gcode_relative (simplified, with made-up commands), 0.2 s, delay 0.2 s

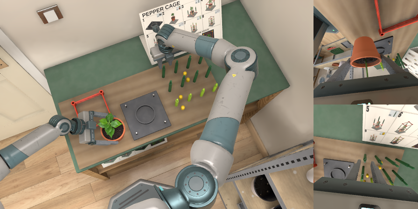R 605 -500 160, 0 0 -100, -18 -98 0, 40. L 465 -133 140, -30 -64 -71, 91 -42 0, 109. Base. Camera 114 -140 1428, 26 -16 -95, -54 -84 0

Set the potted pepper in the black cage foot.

T2 G91 G1 X3.3 Y-46.9 Z5.4 A0.0 B0.0 C0.0 S100.0
